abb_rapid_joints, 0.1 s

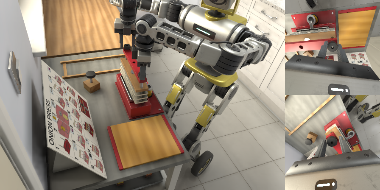R joints 98 57 -75 118 -75 107 -161, 364 -224 234, 0 0 -100, -70 71 0, 41. L joints 104 6 -86 75 -78 98 -152, 452 -28 232, 0 0 -100, 68 73 0, 31. Torso joints 371. Base. Camera 990 495 801, -54 -51 -67, -73 68 6
T_ROB_R: MoveAbsJ [98.1,57.2,-75.1,118.1,-75.2,106.8,-160.9], vmax, fine, tool0;
T_ROB_R: g_MoveTo 40.9;
T_ROB_L: MoveAbsJ [103.6,6.2,-86.4,75.5,-78.0,98.1,-152.2], vmax, fine, tool0;
T_ROB_L: g_MoveTo 30.8;
Set_torso [370.9];
Set_base [0.0,0.0,0.0];

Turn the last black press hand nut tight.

T_ROB_R: g_MoveTo 25.9;
T_ROB_L: MoveAbsJ [104.0,6.4,-87.0,75.8,-77.5,97.7,-140.2], vmax, fine, tool0;
T_ROB_L: g_MoveTo 40.8;
